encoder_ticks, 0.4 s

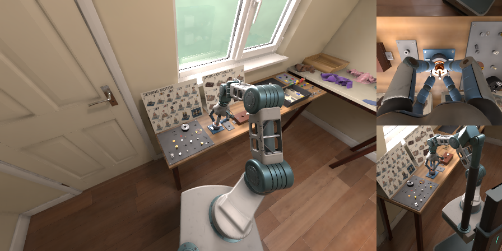R joints 48 -55 39 85 -2 55 -62, 619 -57 827, 1 2 -100, 32 95 2, 36, tips 0 -28 157, 28 0 157, 0 28 157, -28 0 157. Torso joints 529. Base. Head -1 50. Camera 18 162 1497, 64 -1 -77, -1 -100 0
2594,1417,2493,3020,2027,2672,1340,36,0,-28,157,28,0,157,0,28,157,-28,0,157,529,0,0,2048,2041,2618

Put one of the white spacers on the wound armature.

2579,1350,2386,3098,2033,2707,1417,36,0,-27,157,28,0,157,0,28,157,-27,0,157,529,0,0,2048,2041,2618
